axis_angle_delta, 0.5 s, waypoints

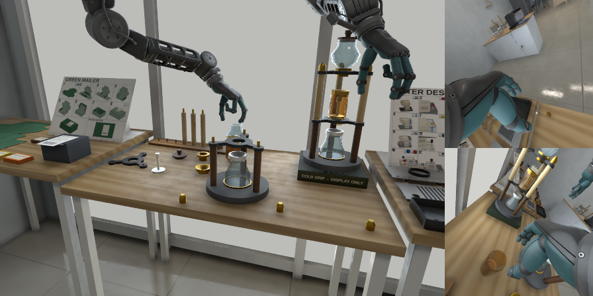R -30 208 926, 3 0 -100, 82 57 3, 61, tips 15 10 125, 23 86 125, 6 86 125, -10 40 65. L 449 327 1073, 0 -1 -100, -100 1 0, 69, tips 15 -5 125, 24 -89 126, 6 -89 125, -10 -40 66. Base. Camera 859 -290 1146, -84 44 -32, 46 89 1

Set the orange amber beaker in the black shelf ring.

right position: -1.3 1.5 -4.5; rotation: 0.04 0.05 1.00 9.3; gripper: 7.2; thumb: 0.0 -0.6 -0.1; index: 0.0 0.4 0.0; middle: 0.0 0.5 0.0; ring: 0.0 0.0 0.1
left position: 0.1 0.0 0.0; rotation: -0.34 -0.94 -0.05 0.1; gripper: 6.9; thumb: 0.0 0.0 0.0; index: 0.0 0.0 0.0; middle: 0.0 -0.1 0.0; ring: 0.0 0.0 0.0
base: 0.0 0.0 0.0
